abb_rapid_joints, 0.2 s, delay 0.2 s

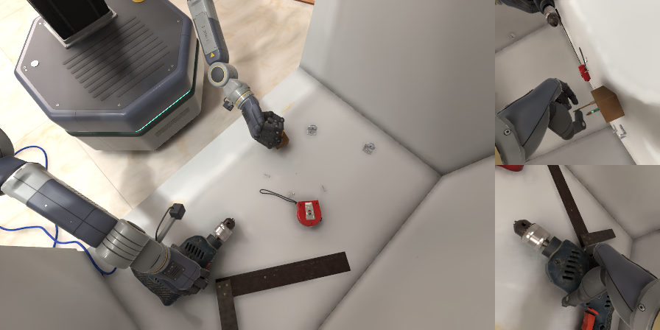R joints 28 48 -69 41 44 -44 8, 614 -227 127, -18 0 -98, 98 10 -18, 93, tips 15 -7 124, 21 102 125, 4 101 125, -12 101 121, -28 102 104. L joints 80 15 -112 68 -105 -26 48, 551 192 172, 79 55 -26, -57 82 -1, 5, tips 18 -32 106, 18 -61 108, 7 -44 74, -10 -41 66, -21 -39 59. Torso joints 25. Camera 718 -102 828, -25 22 -94, 70 72 -2
T_ROB_R: MoveAbsJ [28.2,47.7,-68.8,41.2,43.8,-43.9,8.4], vmax, fine, tool0;
T_ROB_R: g_MoveTo 92.9;
T_ROB_R: Set_thumb [14.8,-6.6,124.2];
T_ROB_R: Set_index [20.7,101.6,125.2];
T_ROB_R: Set_middle [4.1,100.9,125.1];
T_ROB_R: Set_ring [-12.3,100.6,121.4];
T_ROB_R: Set_little [-28.1,101.6,103.6];
T_ROB_L: MoveAbsJ [79.9,15.0,-111.7,68.3,-105.2,-25.8,47.7], vmax, fine, tool0;
T_ROB_L: g_MoveTo 5.3;
T_ROB_L: Set_thumb [17.7,-32.3,105.9];
T_ROB_L: Set_index [18.1,-61.4,107.7];
T_ROB_L: Set_middle [6.5,-43.7,73.7];
T_ROB_L: Set_ring [-9.7,-40.5,65.5];
T_ROB_L: Set_little [-21.2,-39.1,59.3];
Set_torso [25.0];

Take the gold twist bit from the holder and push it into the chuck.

T_ROB_R: MoveAbsJ [28.2,47.7,-68.7,41.2,43.8,-43.9,8.4], vmax, fine, tool0;
T_ROB_R: g_MoveTo 87.8;
T_ROB_R: Set_thumb [14.8,-7.2,124.1];
T_ROB_R: Set_index [20.6,98.8,125.1];
T_ROB_R: Set_middle [4.1,92.5,125.0];
T_ROB_R: Set_ring [-12.3,93.5,121.8];
T_ROB_R: Set_little [-28.2,99.0,105.3];
T_ROB_L: MoveAbsJ [78.3,15.1,-110.1,67.6,-106.0,-25.7,48.7], vmax, fine, tool0;
T_ROB_L: g_MoveTo 3.6;
T_ROB_L: Set_thumb [17.8,-34.5,106.3];
T_ROB_L: Set_index [18.1,-58.5,107.6];
T_ROB_L: Set_middle [5.5,-43.7,74.1];
T_ROB_L: Set_ring [-9.7,-39.5,65.9];
T_ROB_L: Set_little [-21.0,-39.2,60.2];
